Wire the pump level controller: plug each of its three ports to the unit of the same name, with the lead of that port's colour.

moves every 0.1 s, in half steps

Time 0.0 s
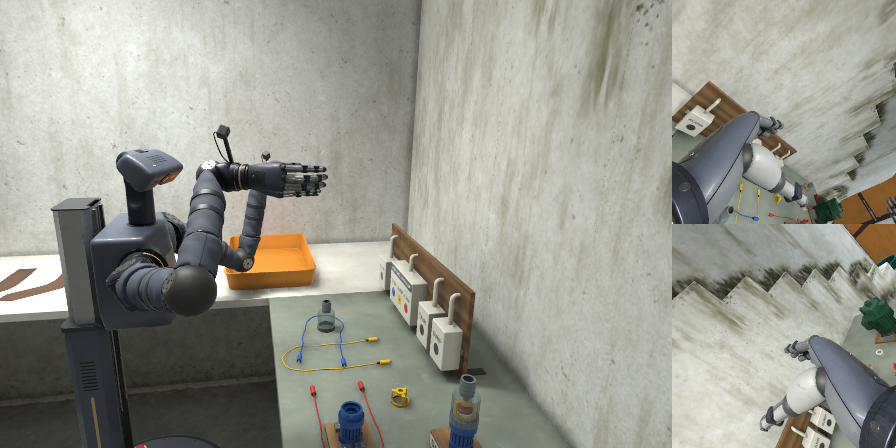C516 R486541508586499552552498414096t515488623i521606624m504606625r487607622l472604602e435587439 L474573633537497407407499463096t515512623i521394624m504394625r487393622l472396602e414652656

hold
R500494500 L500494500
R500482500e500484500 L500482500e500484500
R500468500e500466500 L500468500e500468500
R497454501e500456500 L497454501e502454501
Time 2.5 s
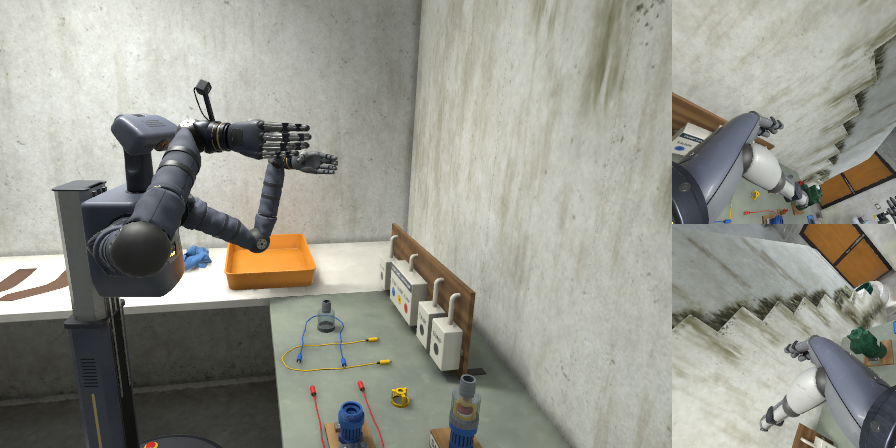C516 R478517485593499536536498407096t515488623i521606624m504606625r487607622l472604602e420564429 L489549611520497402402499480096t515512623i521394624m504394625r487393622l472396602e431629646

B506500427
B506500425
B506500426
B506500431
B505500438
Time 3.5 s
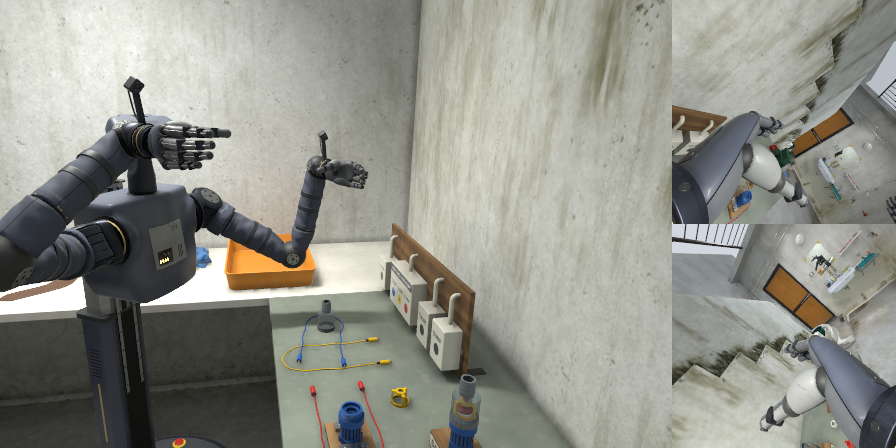C516 R450517444600499499499499400096t515488623i521606624m504606625r487607622l472604602e371564413 L505549557483497401401499517096t515512623i521394624m504394625r487393622l472396602e467629609

L501500506
hold
hold
hold
hold
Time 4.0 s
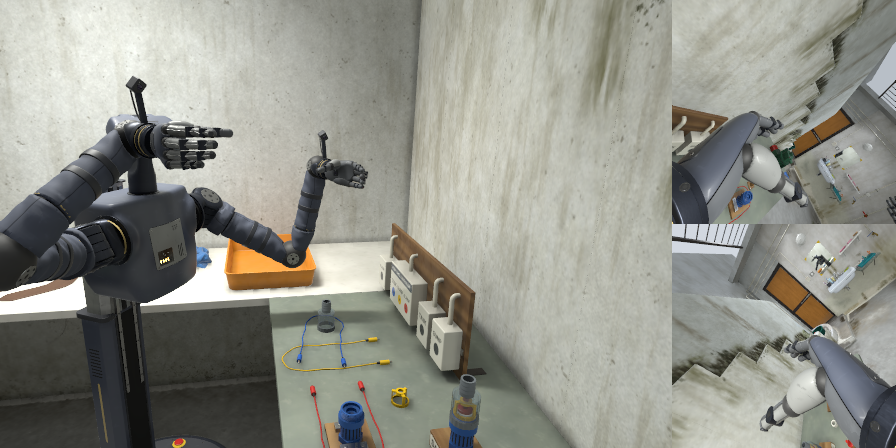C516 R451517445600499499499499400096t515488623i521606624m504606625r487607622l472604602e372564413 L506549558484497401401499516096t515512623i521394624m504394625r487393622l472396602e466629610

Li498500500m500512501r500507501l500501500
Li496500500m500543488r500533498l502518507
Li495500500m502558464r502561474l505549500
Lm502543455r502555453l507562474
Li498500500m502519466r504530452l505543455
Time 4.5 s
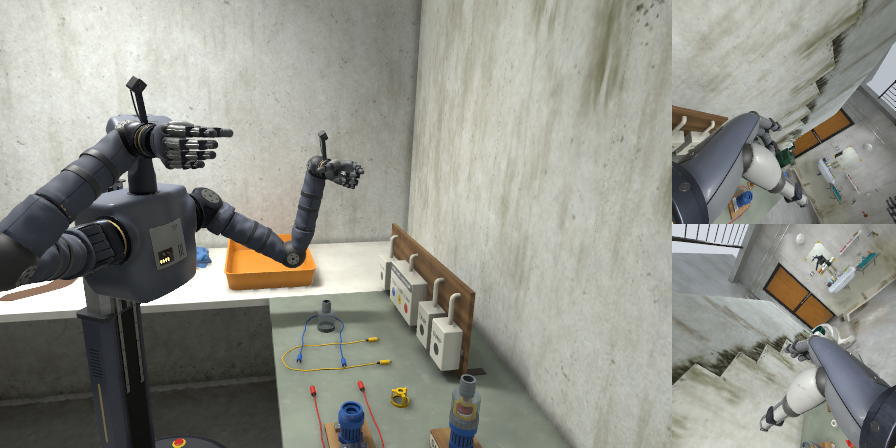C516 R451517445600499499499498400096t515488623i521606624m504606625r487607622l472604602e372564413 L506549558484497401401499516073t515512623i516396624m506454586r490458586l477456591e466629610

Lr502507473l503515461
Lm500502493r500501491l501500480
Lm500501495r500500495
L499506497502498501500t500493501i500507501r500499496l501500497
L499516490506496502500t500488501i500511501
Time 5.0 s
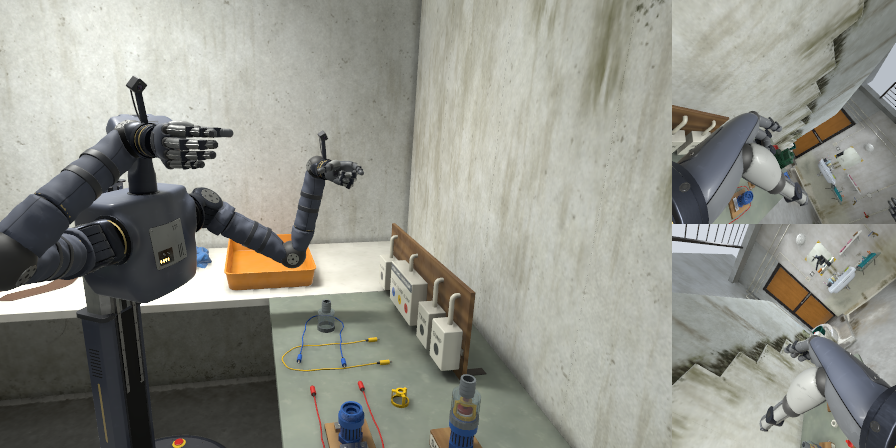C516 R451517445600499499499498400096t515488623i521606624m504606625r487607622l472604602e372564413 L506550558484498401401499516066t515508624i516399625m506457574r490460567l479461560e466629610

L499534480512492501500t500487501i500512501l500500499
L497556469519488503500t500489497i500513492
L493578460526486505500t500489491i500514486
L487596458529484503500t500487483i500512483
L480610461531486501500t501490486i501510490
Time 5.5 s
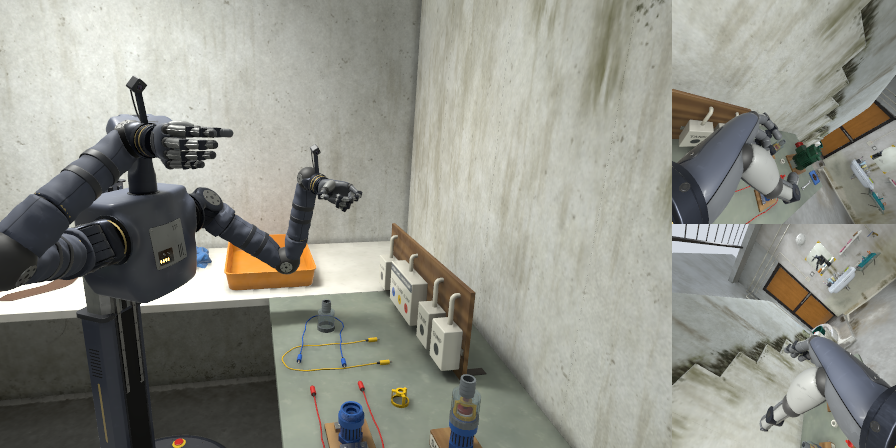C516 R451517445600499499499499400096t515488623i521606624m504606625r487607622l472604602e372564413 L504570549496519402400495503033t516487612i516422609m506457574r490460566l479461560e461636613

L475616469529488500500t501489491i502510496
L469618477528492502500t501489496i501510499
L468620483526496500500t501491499i501505500e435554519
L469620489524498499500t500498499i500504500
L468620493522500500500t500501500
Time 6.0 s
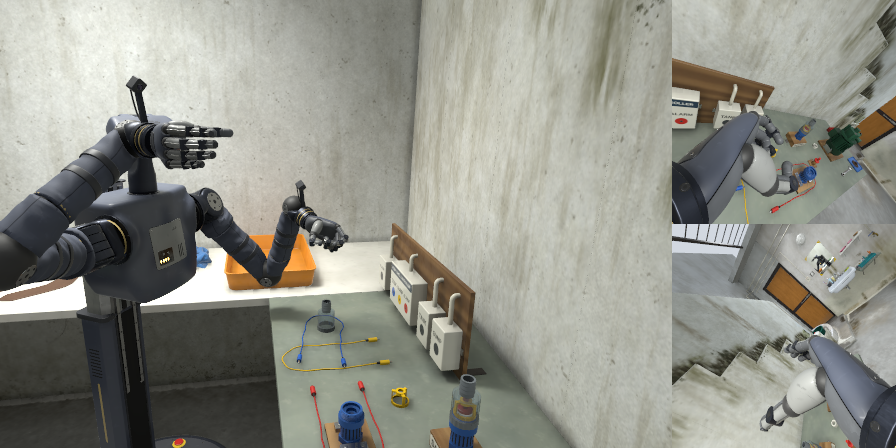C516 R451517445600499500499498400096t515488623i521606624m504606625r487607622l472604602e372564413 L496603544502541409400495496017t517476606i517432608m506457574r490460566l479461560e445650618

L466620497520500499500t500501500
L465620498518502498500t500497500
L467620500518504498500t500499499i500502499
L466620501518504498500t500495499i501506498m500500498r500500498l500500498
L465620503518504498500t500499500i500501500m500499500r500500499l500500499
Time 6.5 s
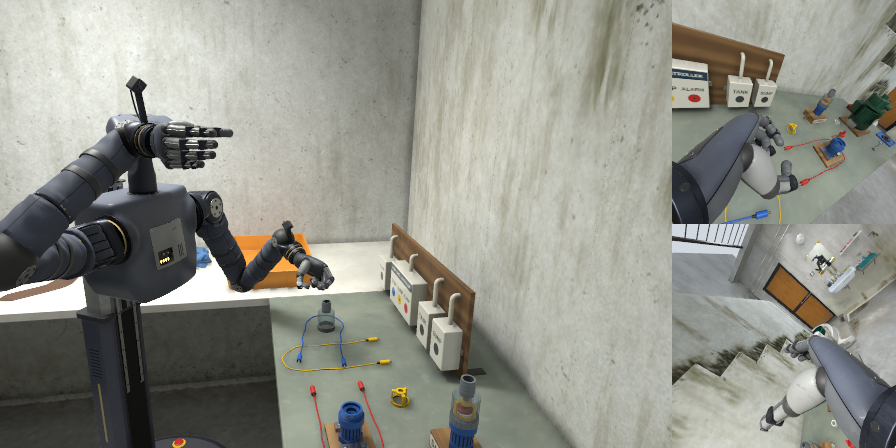C516 R451517445600499500499498400096t515488623i521606624m504606625r487607622l472604602e372564413 L487636544501556417400498498012t517473606i518436607m506457573r490460565l479461559e420660627

L463618505517504499500t500496499i500503499m500500499r500500498l500500499
L463618505516504498500t500500501i499497501m500500501r500500501l500500501
L462620506516506498500m500500501
L464612507516506498500
L470598506513506499500t500501500i500499500
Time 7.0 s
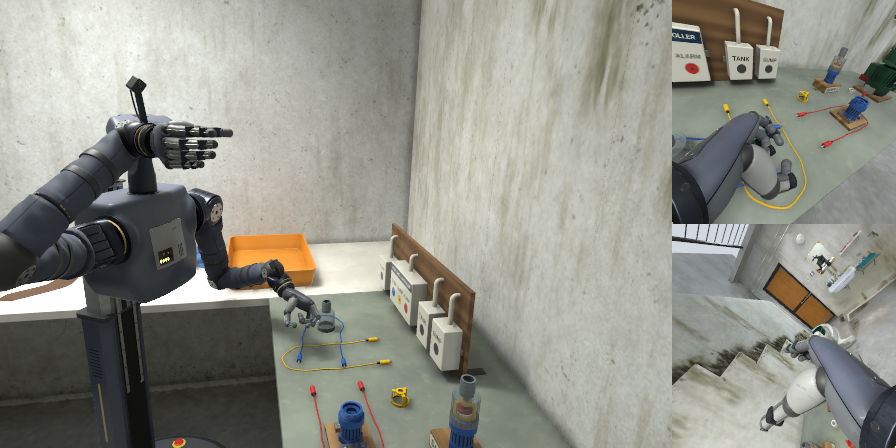C516 R451517445600499499499498400096t515488623i521606624m504606625r487607622l472604602e372564413 L477667546498567426400500503013t517472607i517434608m506457574r490460566l479461559e398661634

L476578503510504499500
L483554503507502500500
L489532502506502499500
hold
hold
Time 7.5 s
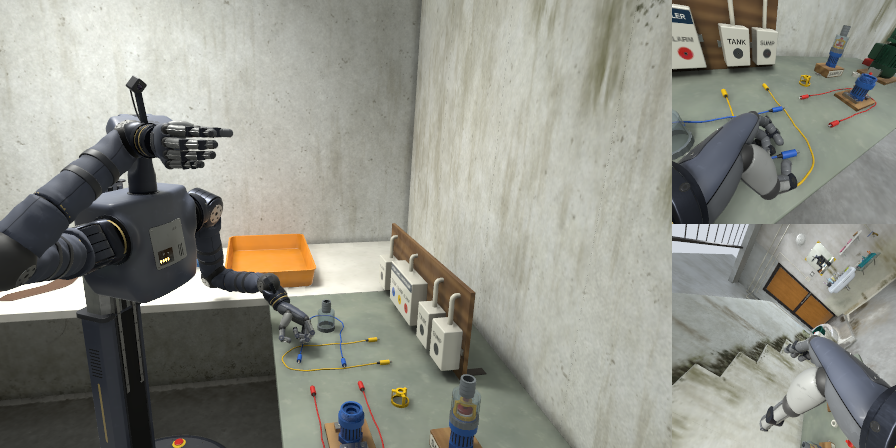C516 R451517445600499499499498400096t515488623i521606624m504606625r487607622l472604602e372564413 L474678547497571430400500505013t517473606i517433608m506457574r490460566l479461559e392660635

hold
hold
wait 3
L502502497503500499500
L506506492507500500500
L508514488513500499500
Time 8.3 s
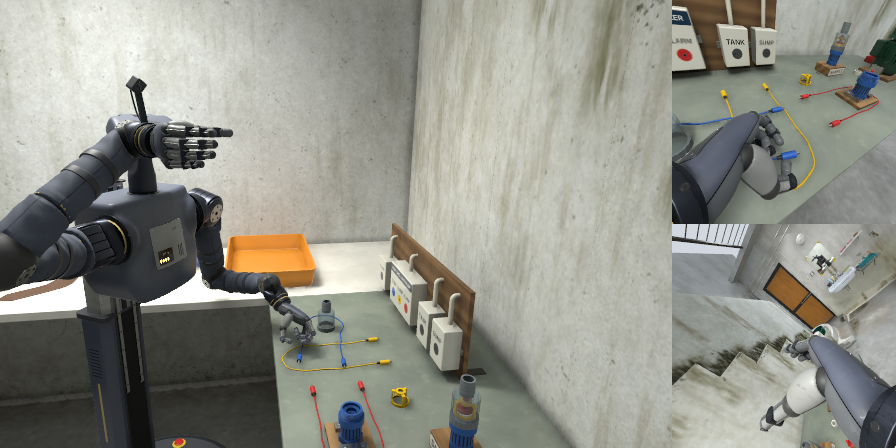C516 R451517445600499499499498400096t515488623i521606624m504606625r487607622l472604602e372564413 L475679546497573432400500505013t517473606i517433608m506457574r490460566l479461559e393661634

L510520485517500499500
L512522482520500499500
L511522483520500499500
L508524488514500500500
L504528493509500501500
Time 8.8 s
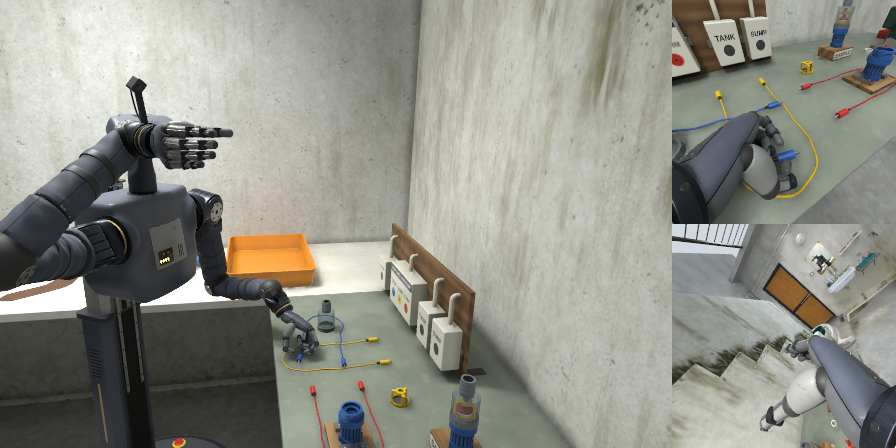C516 R451517445600499499499499400096t515488623i521606624m504606625r487607622l472604602e372564413 L477686542497583444400500505013t517473606i517433608m506456574r490460566l479461559e397664626

L502526497504500501500
L501522498
L500512500
hold
hold
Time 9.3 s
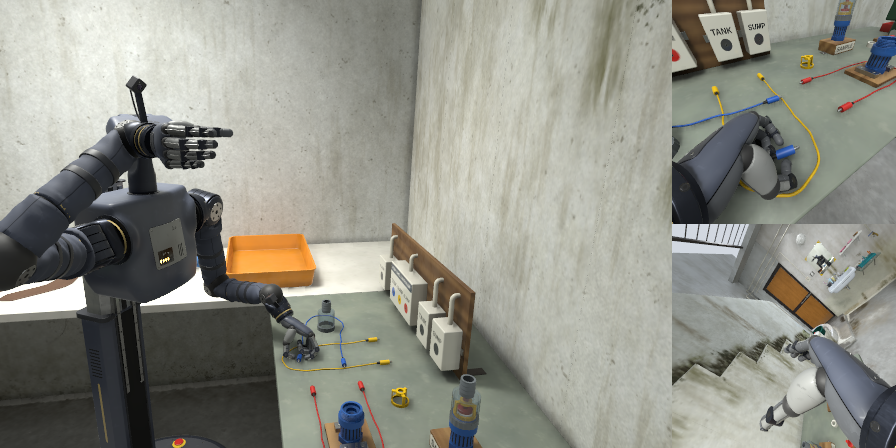C516 R451517445600499499499498400096t515488623i521606624m504606625r487607622l472604602e372564413 L478689542497584445400500505013t517473606i517433608m506457574r490460566l479461559e397664625

L500502500t500495500i500505500
hold
Li500505500
Lt500498500i500505500
Li501505500
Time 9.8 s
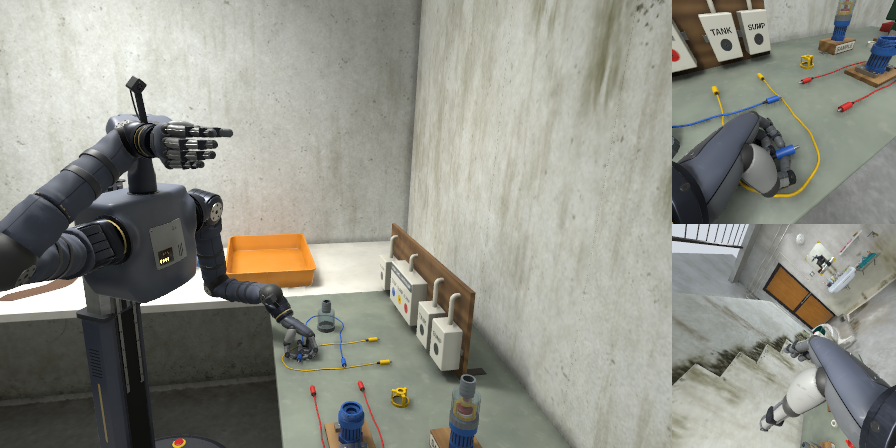C516 R450517445600499499499498400096t515488623i521606624m504606625r487607622l472604602e372564413 L478689542497584445400500505005t517468606i518440608m506457574r490460566l479461559e397664625

Lt500498500i501505500
Lt500501500i501505500
Lt500498499i500503498
Lt501492496i501508495m500500498r500500497l500500498
Lt501487494i502511493m500500497l501500497
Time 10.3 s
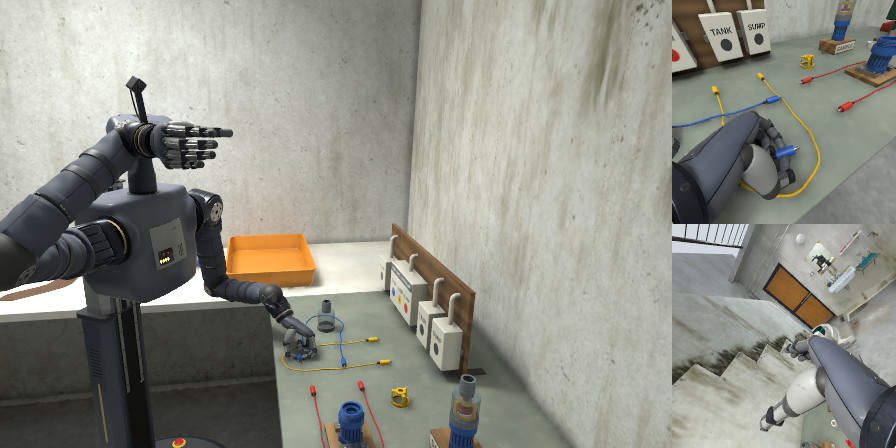C516 R451517445600499499499498400096t515488623i521606624m504606625r487607622l472604602e372564413 L478689542497584445400500505002t518467606i518443608m506457573r490460565l479461558e397664625

Lt501487494i502512493m500500497r500500497
Lm500500497r500500497l501499497
Lm500500497r500500497
Lt502488494i496511494m500500497r500500497l500500498
Lt502488494m500500497r500500497l500500498
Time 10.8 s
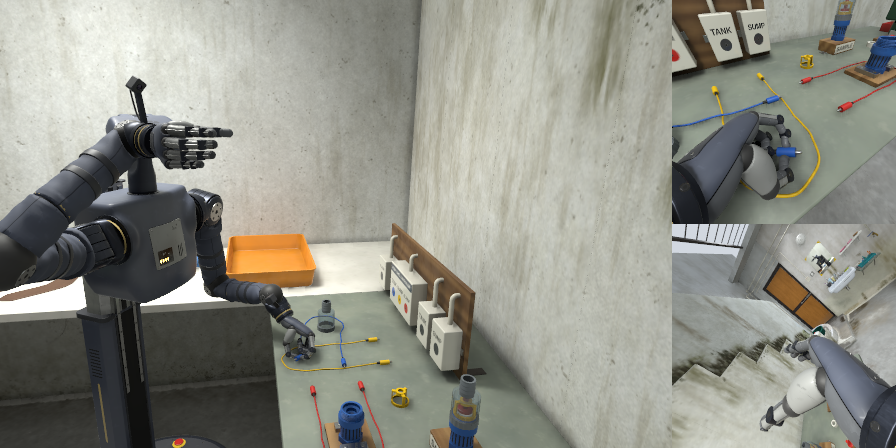C516 R450517445600499499499499400096t515488623i521606624m504606625r487607622l472604602e372564413 L478689542497584445400500505000t516466606i527445607m506456568r490460560l479460555e397664625

hold
Lt503487494m500500497r500499497l500499498
hold
Lm500500497l500499498
Lt503487493m500499498r499499499
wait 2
Lr500499499
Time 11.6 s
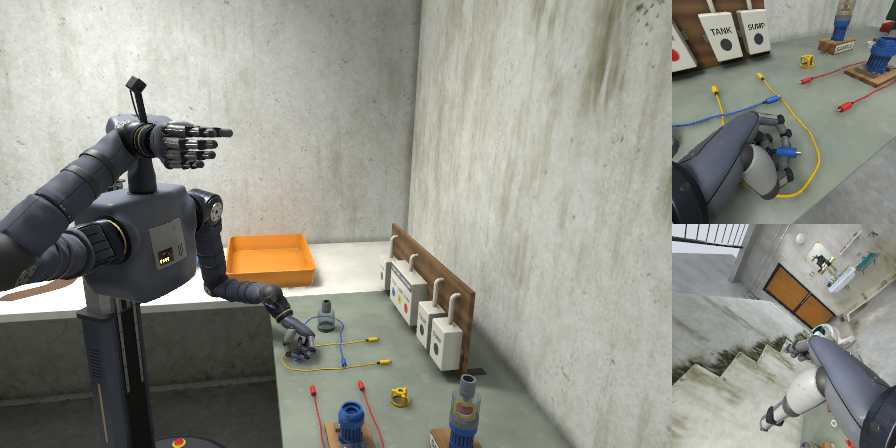C516 R450517445600499499499498400096t515488623i521606624m504606625r487607622l472604602e372564413 L478689542497584445400500505000t516465606i527445608m506455563r490458557l478459551e397664625

Lt503485492i494512493
L501488503t504480487i495516489
L499472504t504479487i497518487
L494454520500498500500t505480488
L486444543500496500500t504484491i502516490m500499499r500499499l500499499e498484539
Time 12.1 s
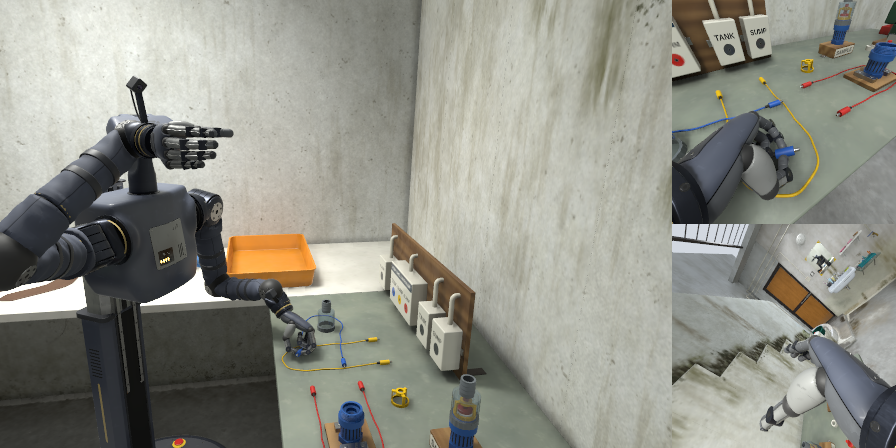C516 R451517445600499499499499400096t515488623i521606624m504606625r487607622l472604602e372564413 L477684544497584445400500504001t515465606i519443608m506455563r490458556l478459551e397664626

L474458579501492503500t503489495i501512494m500499498
L466480609501490506500m500499499
L466492624500484507500t503486493i502514492
L472492625502478508500t503484491i503516490m500500501
L481494627502472511500t504482489i504518488
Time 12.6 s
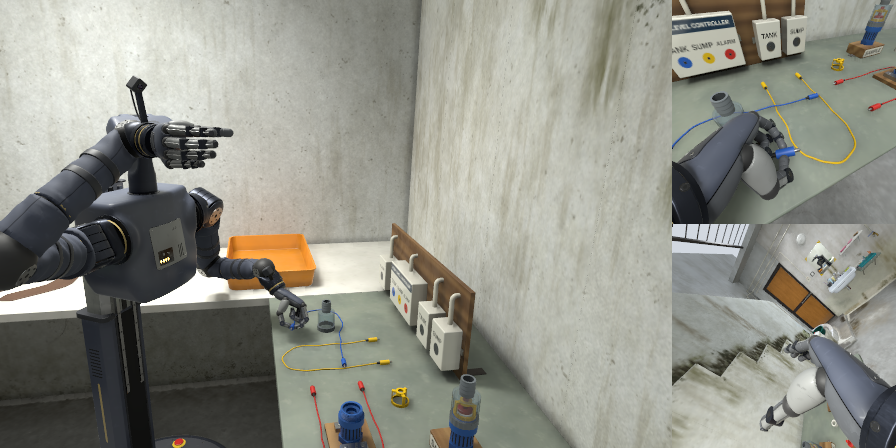C516 R451517445600499500500498400096t515488623i521606624m504606625r487607622l472604602e372564413 L470678568500584446400496494002t516466606i520443609m506454562r490457555l478458550e384652647

L490494628500466514500t504480488i503519486l500500501
L506494626499458516500t504478486i504521485
L519494623498450521500
L535494610497446522500
L549494592495446523500
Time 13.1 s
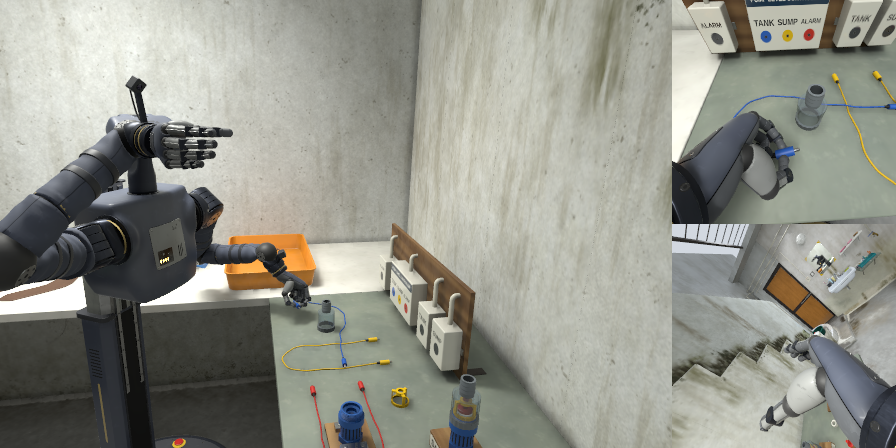C516 R450517445600499499499498400096t515488623i521606624m504606625r487607622l472604602e372564413 L473675604508584446413479455002t516466606i519444608m506454562r490457555l478458551e375644652

L563494575491444521500e565528493
L573494560490444519500e585528491
L582494550490444519500t504479487i504519486
L587494538486444517500t504481489i504518488
L592494527486446514500t504485492i503514491l500500499
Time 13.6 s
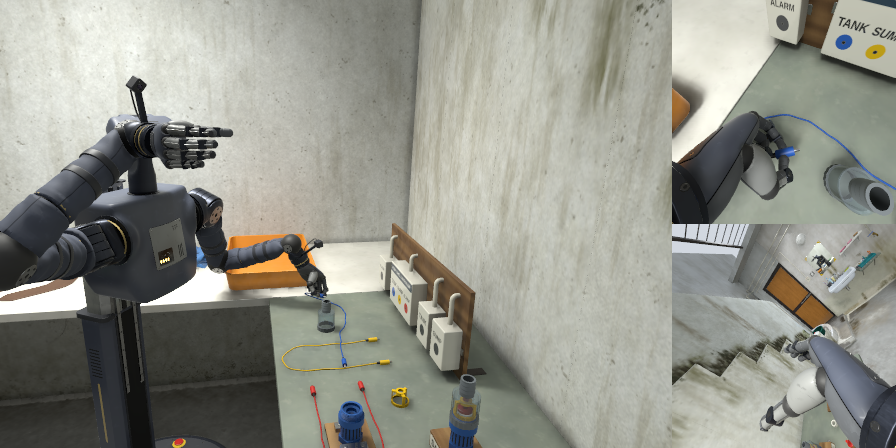C516 R451517445600499499499498400096t515488623i521606624m504606625r487607622l472604602e372564413 L493674619521581445451460423002t516466606i519444608m506454562r490457555l478458551e397652649

L598494519484446513500t504483490i504516489
L604494513482446512500t504481489i504518488l501500500
L609494510482446510500t504479487i505520486
L613496503481446507500t504478486i505520485
L615496499481446507500e612480442
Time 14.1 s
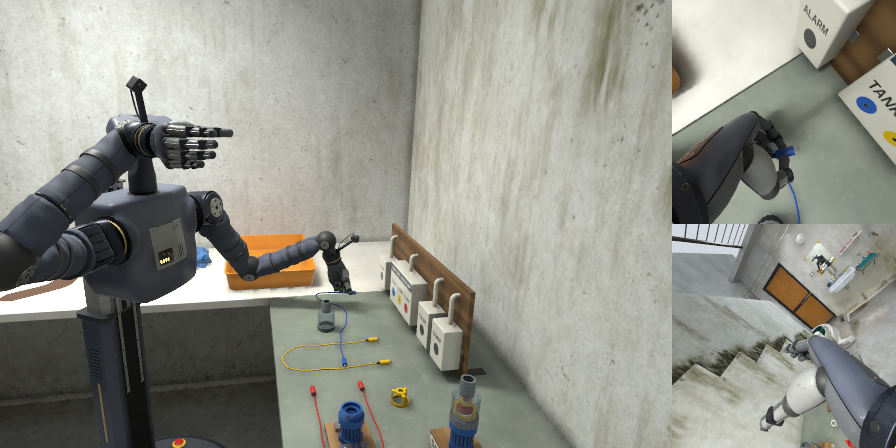C516 R451517445600499499499498400096t515488623i521606624m504606625r487607622l472604602e372564413 L522672623540574447498443418002t516466606i518444608m506454562r490457555l478458551e427653636

L608500500485456505500e600470451
L594506502490468501500
L570510503494482498500
L547510505
L523506505
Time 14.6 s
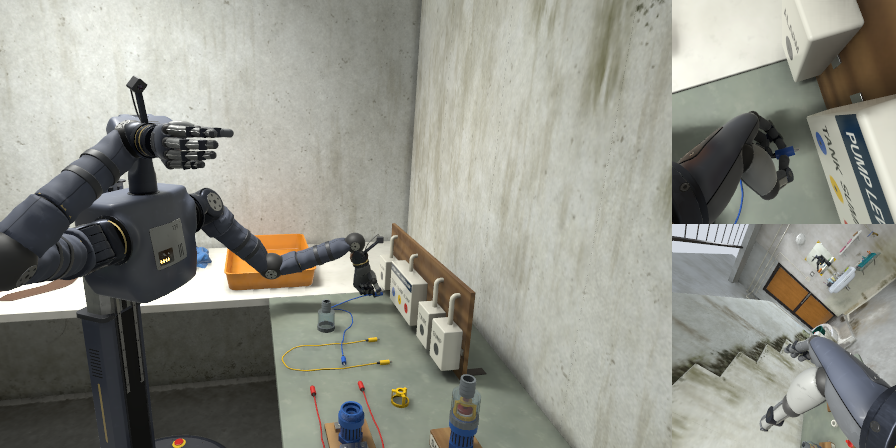C516 R451517445600499499499498400096t515488623i521606624m504606625r487607622l472604602e372564413 L543673623551571452519436426002t516466606i519444608m506454562r490457555l478458551e447646626

Lt503479488i504519487
L500500500500500500500t503484491i504516490m500500499
Lt502488494i502512493l500500499
Lt502489495i502511494
hold
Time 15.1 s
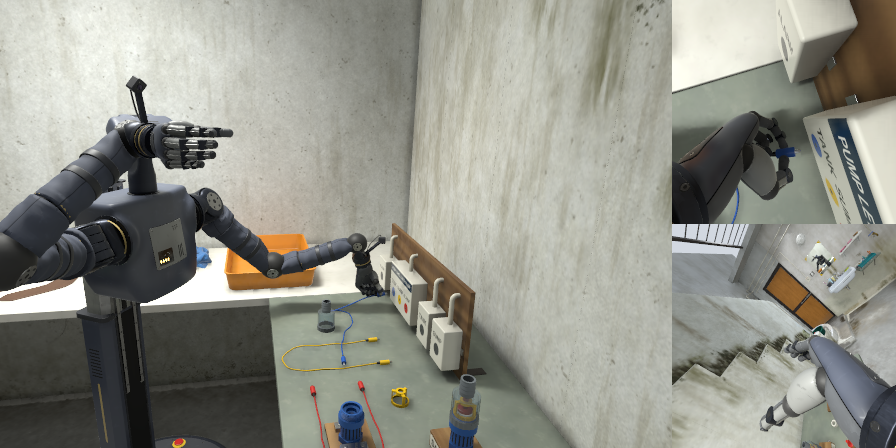C516 R451517445600499499499498400096t515488623i521606624m504606625r487607622l472604602e372564413 L545674623551571452519436426002t515466607i522444609m506454562r490457555l478458550e448645625

Lt503489494m500500501l500500501
hold
L498500499
hold
hold
hold
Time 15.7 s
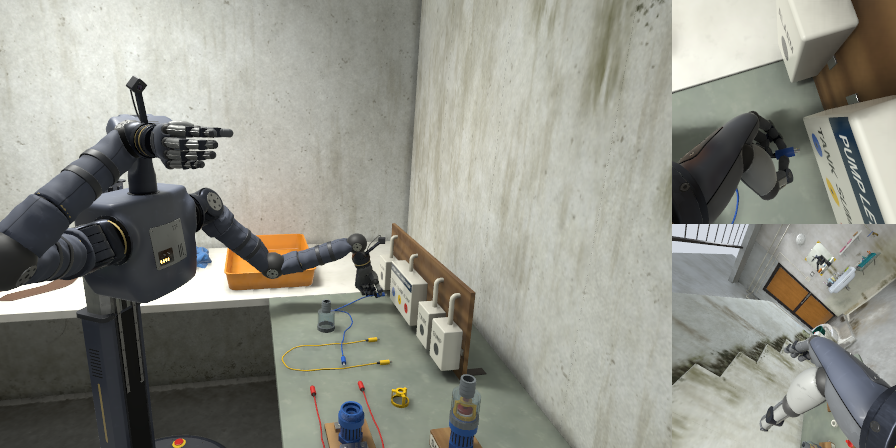C516 R451517445600499499499498400096t515488623i521606624m504606625r487607622l472604602e372564413 L545674623551571452519436426002t515466607i519444609m506454562r490457555l478458551e447646625

L509496504499498502500
L518490505499496502500
L523488505501496503500
L521492504501496503500
L518494505
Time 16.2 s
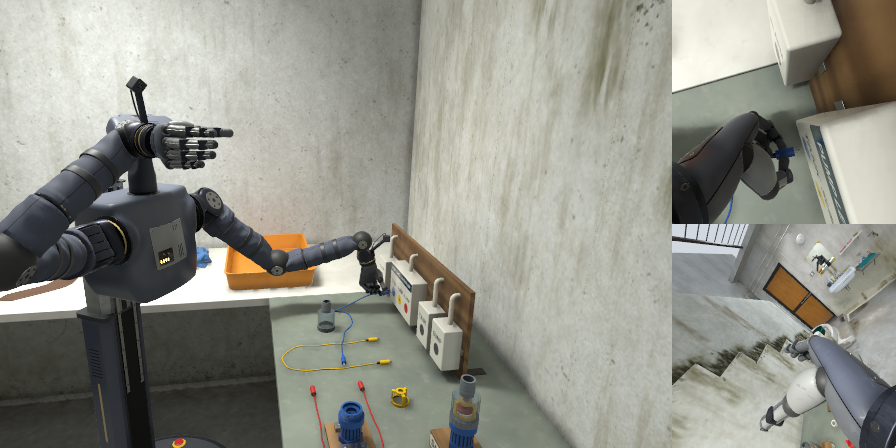C516 R451517445600499499499498400096t515488623i521606624m504606625r487607622l472604602e372564413 L549672624551572453522436427002t515466607i519444609m506454562r490457555l478458551e452642624

L515498503
L512500503
L511500502
L507498500
Lt504487493i503513492
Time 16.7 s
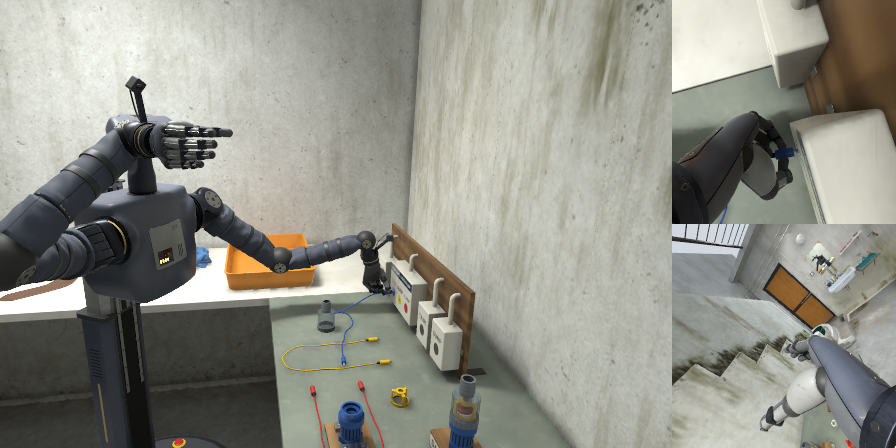C516 R450517445600499499499498400096t515488623i521606624m504606625r487607622l472604602e372564413 L552672625551572453522436427002t515466606i519444609m506454562r490457555l478458551e455640623

Lt504484492i503515491
Lt505482490i504516489
Lt505479488i504519487
L506498499t506478486i505520485
L508498498
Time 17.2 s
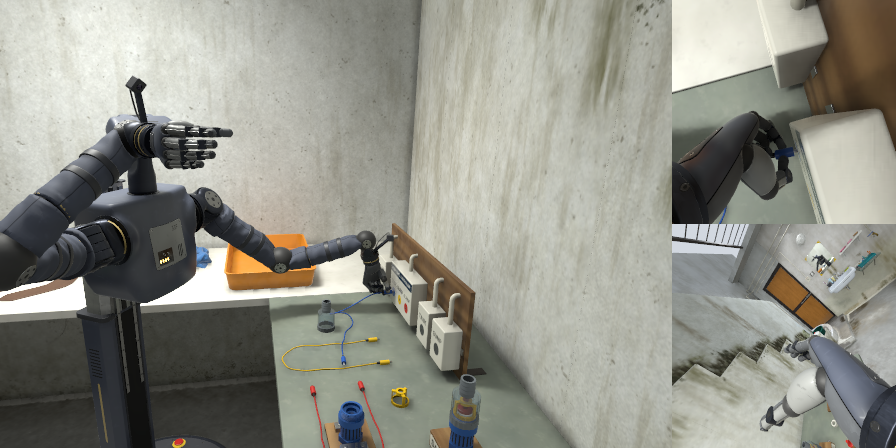C516 R450517445600499499499498400096t515488623i521606624m504606625r487607622l472604602e372564413 L552672625551572453523436427002t515466606i519444608m506454562r490457555l478458551e455639623

L514496497
L517496499
L522494500
L522494500
L523494501
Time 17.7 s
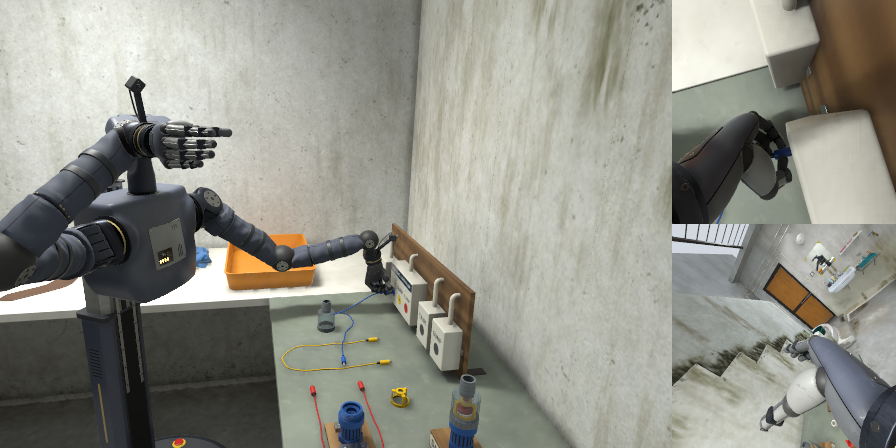C516 R450517445600499500499498400096t515488623i521606624m504606625r487607622l472604602e372564413 L554672625551572453523436427001t514465606i518443608m506454562r490457555l478458551e457637622

L525494502
L525494502
R509502501 L523494501
hold
hold
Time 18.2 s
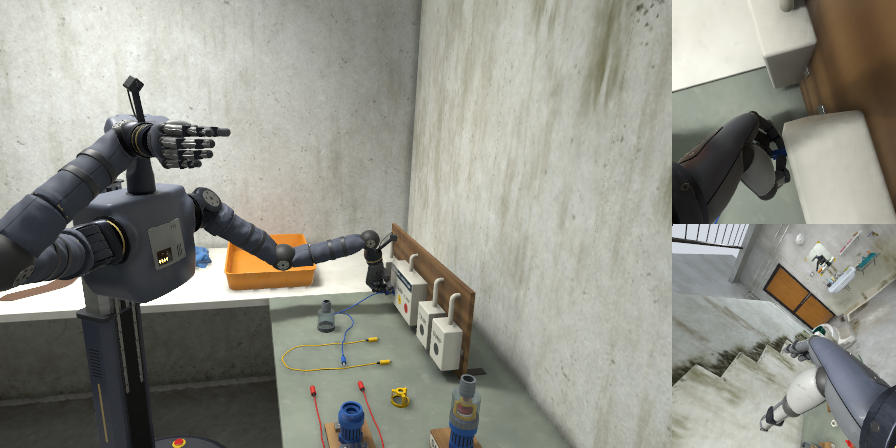C516 R449517445600498500500498400096t515488623i521606624m504606625r487607622l472604602e372564413 L555672625551572453524436427000t512464605i518443608m506454562r490457555l478458551e458637622

L513496502t507482490i504519487
L504498501t507484492i504518489
R509502501 L497498501t507485492i504517490
L493500500t506486493i503516491
L494500498i503515491
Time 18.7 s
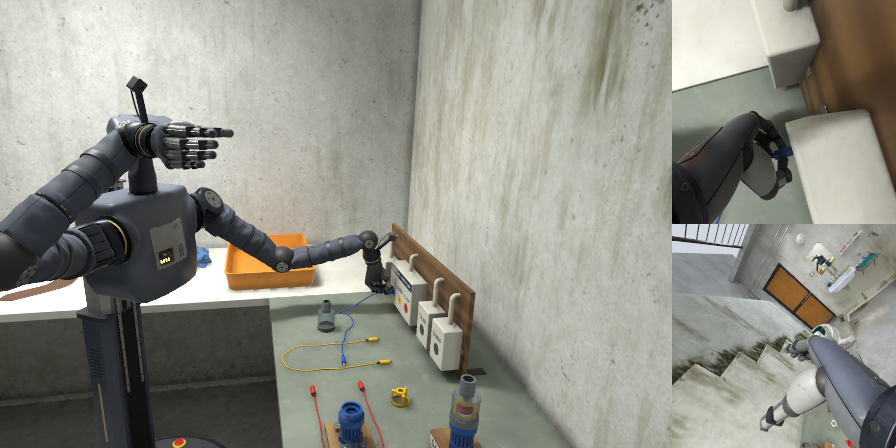C516 R451517445600499499499498400096t515488623i521606624m504606625r487607622l472604602e372564413 L554672625552572453523436427001t514465606i518443608m506454562r490457555l478458551e456638622

Lt504488494i503513493
Lt503492496i501509495
Lt503491496i502510495
Lt502492496i502508496
L498500499t501497499i501503499
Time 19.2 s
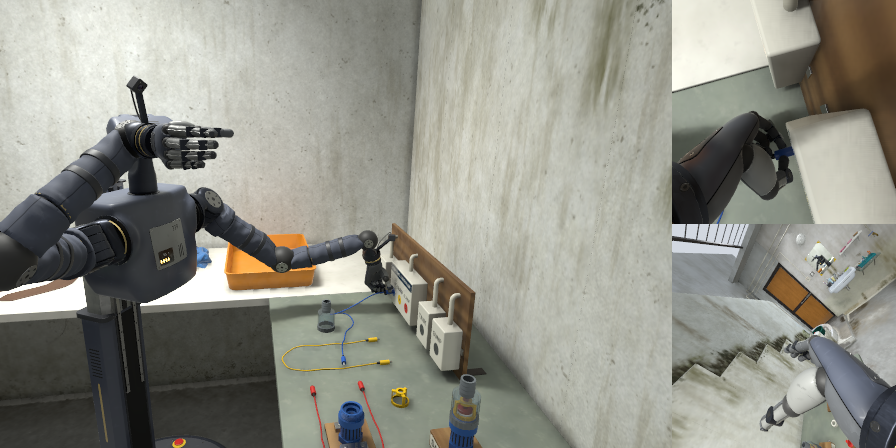C516 R451517445600499499499498400096t515488623i521606624m504606625r487607622l472604602e372564413 L554672624552572453522436427002t515466606i519443609m506454562r490457555l478458551e456639622

Lt500501500i500499500
L500500500t500502500i499498500
Lt500503500i499497499
Lt500504499i499496499
Lt501508500i499492499m500501505r500502504l501502503
Lt501504500m500501506r500501503l501503504
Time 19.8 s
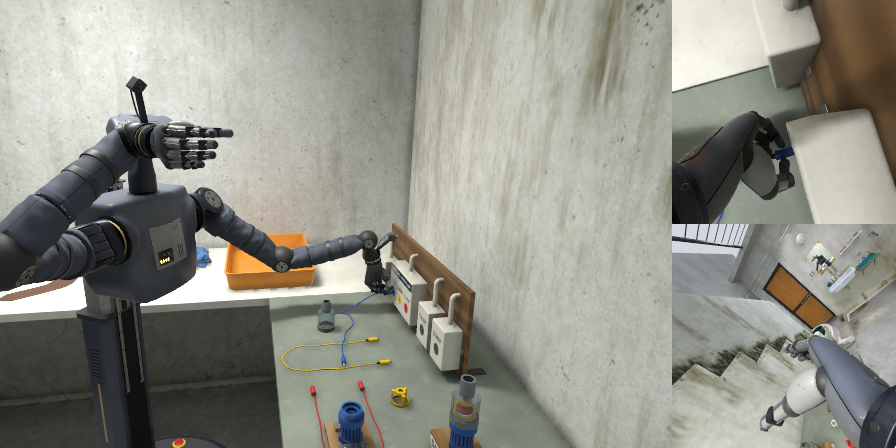C516 R451517445600499499499498400096t515488623i521606624m504606625r487607622l472604602e372564413 L554672624551572453522436427009t515470606i518438608m506454563r490457555l478458551e456638622

Lt502501500i500496500m500500506r500502507l500501503
Lm500500506r500501503l501502503
Lm500501505l501502503
Lm500501504r500500502l501502503
Ll500500502
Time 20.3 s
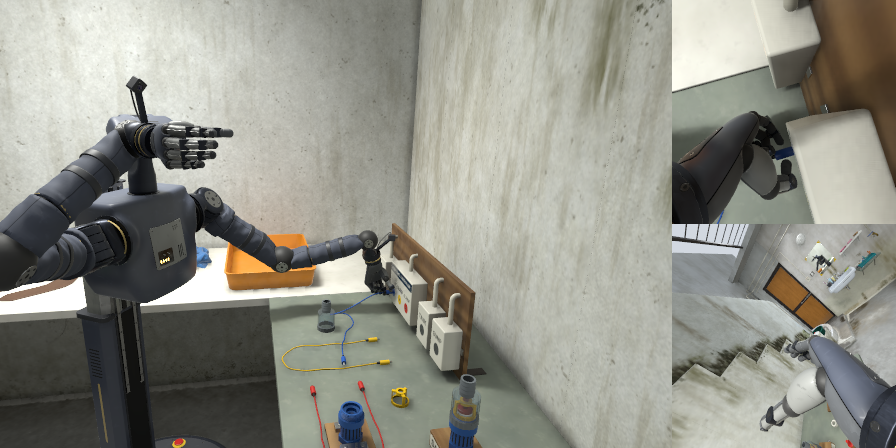C516 R451517445600499499499498400096t515488623i521606624m504606625r487607622l472604602e372564413 L554672625551572453522436427014t517473606i518433608m506456573r490459562l479462557e456638622

L502500501m500500501
Lr500500502l500500501
L503498499l500500501
Lr500500502
Ll500499501
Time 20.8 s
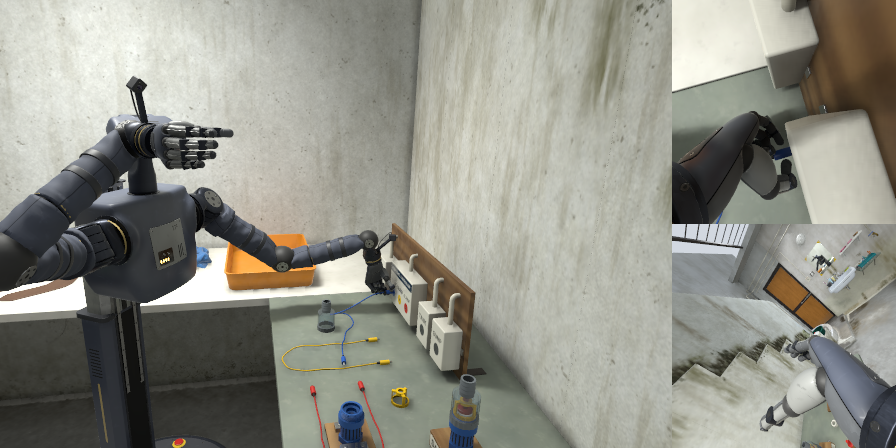C516 R451517445600499499499498400096t515488623i521606624m504606625r487607622l472604602e372564413 L554672625551572453522436427013t517473606i518433608m506456574r490459565l478462559e456638622

Lr500501501
L497498501
L489490502
L477480502
L465472491506500499500
L457468474512498496500
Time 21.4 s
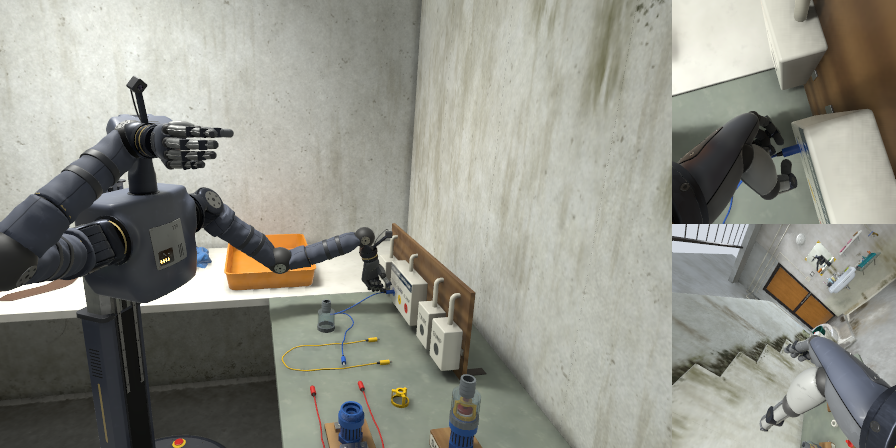C516 R451517445600499499499498400096t515488623i521606624m504606625r487607622l472604602e372564413 L550668624552572454522437426013t517473606i518433608m506456574r490460566l478461559e453641624

L459486439523498494500e468534491
L464510406533496493500e471538471
L467524387537496491500e478538454
L468524385538496489500e483532446
L467524387541496489500e489524440
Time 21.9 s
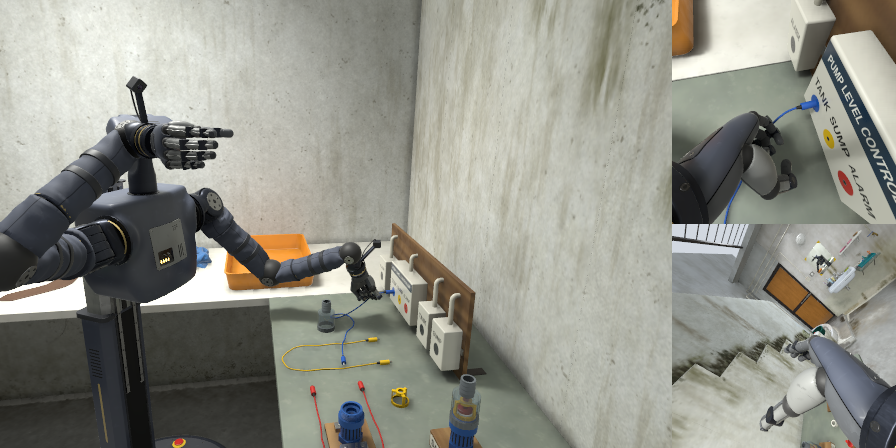C516 R451517445600499499499499400096t515488623i521606624m504606625r487607622l472604602e372564413 L540669602559578478521459411013t517473606i518433608m506456574r490460566l478461559e447650616

L467526387541496489500e494518433
L467526387538496489500e496516426
L468524393538496489500e490516410
L474520406533498490500e490510414
L477516422527498492500
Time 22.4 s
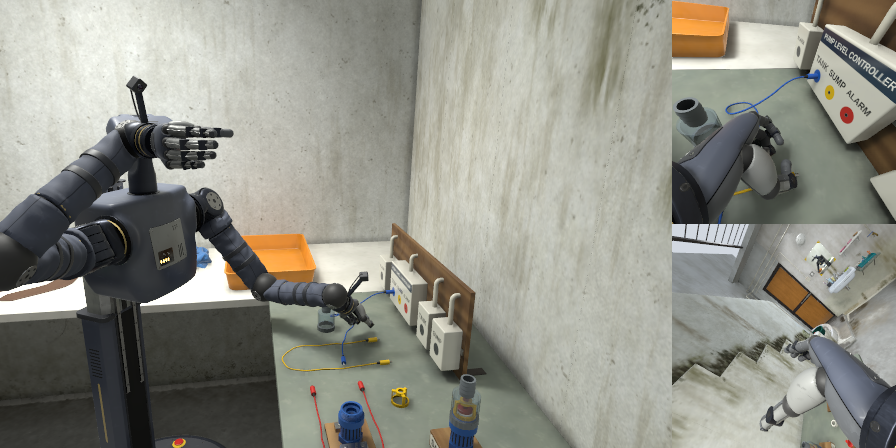C516 R451517445600499499499499400096t515488623i521606624m504606625r487607622l472604602e372564413 L532676574567574507521490403013t517473606i518433608m506456574r490460566l478461559e444654595

L485512447519498493500
L489508466512498496500
L495504485
L499502494502500501500
hold
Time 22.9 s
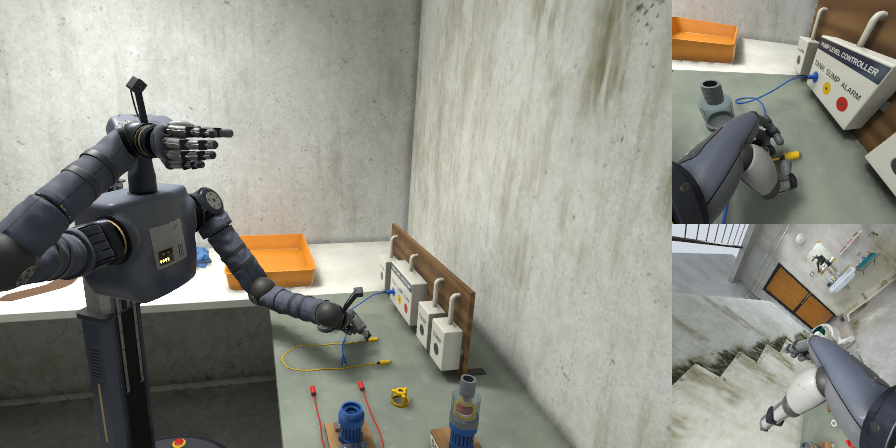C516 R451517445600499499499498400096t515488623i521606624m504606625r487607622l472604602e372564413 L529677566569570516523500403013t517473606i518433608m506456574r490460566l478461559e444653587

hold
L502504504498500503500
L506508506497500508500
L512514510498502513500
L516520513496502517500
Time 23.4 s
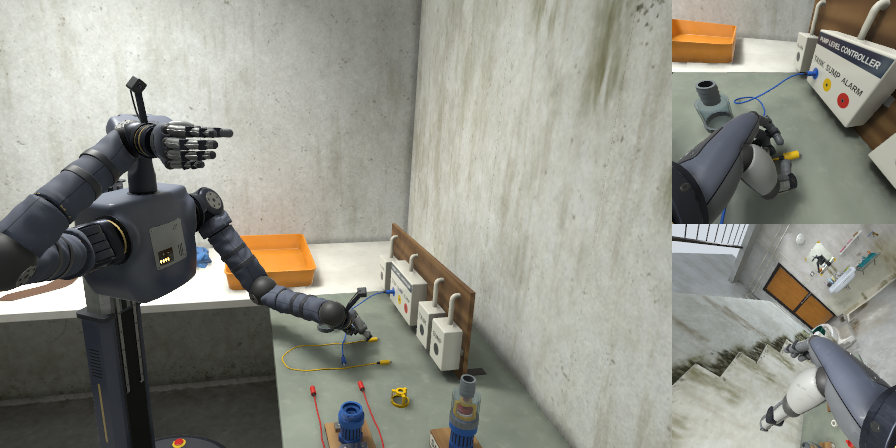C516 R451517445600499499499498400096t515488623i521606624m504606625r487607622l472604602e372564413 L530679567565574515522500402013t517473606i518433608m506456574r490460566l478461559e445653587

L516522515494502520500
L514522514496502521500
L512524510497502515500
L508526506499500509500
L502526504499500504500
